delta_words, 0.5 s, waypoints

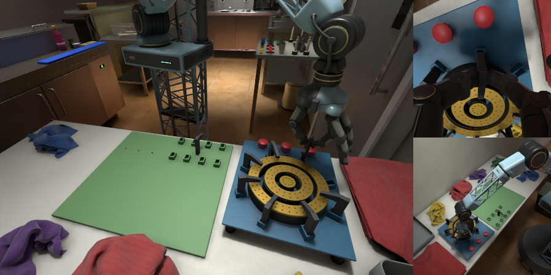R 294 373 472, 4 100 -3, 76 -5 -64, 6, tips 0 -15 175, 30 94 176, 0 14 177, -30 98 175. Camera 533, -2 60 80, 100 3 0

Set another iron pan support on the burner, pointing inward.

R left 1 down 12 away 1 tipnear 1 tipright 1 close 6t500517492i500500500m500473487r500500500
